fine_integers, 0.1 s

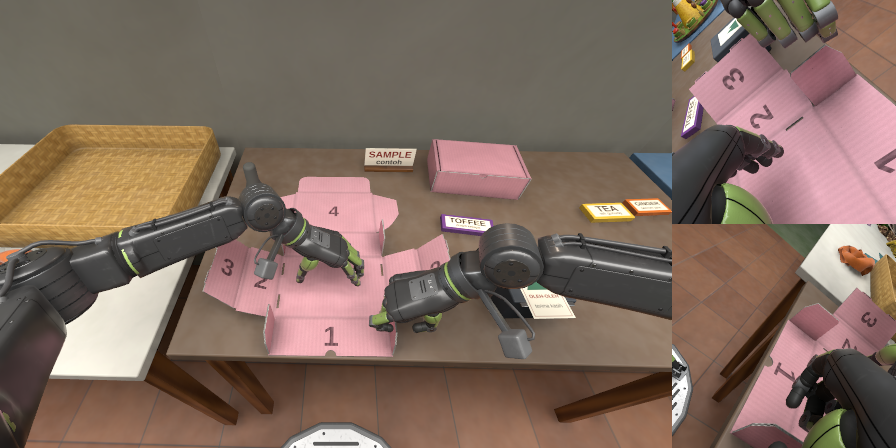R 303 -113 89, -1 0 -100, 0 100 0, 18, tips 17 24 107, 17 70 107, 6 43 74, -10 40 66, -22 39 60. L 423 15 54, 0 0 -100, 1 100 0, 96, tips 15 12 123, 21 -106 124, 4 -106 125, -13 -107 121, -28 -104 102. Base. Head 0 49. Camera 101 -1 593, 66 0 -75, 0 -100 0
30252,-11298,8864,-51,-31306,14,1768,1703,2404,10654,1708,7012,10738,601,4332,7421,-999,3995,6627,-2154,3918,5960,42277,1502,5384,215,31403,-30,9600,1515,1207,12273,2116,-10578,12419,380,-10619,12539,-1268,-10683,12136,-2781,-10380,10216,0,0,0,15,8500

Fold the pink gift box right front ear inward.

30250,-11327,8566,-51,-31306,17,1742,1695,2435,10640,1709,6998,10732,598,4337,7361,-1005,4009,6675,-2119,3943,5987,42274,1526,5034,214,31402,-27,9600,1521,1221,12268,2122,-10572,12425,374,-10654,12567,-1279,-10690,12126,-2763,-10392,10227,5,-2,1,18,8497
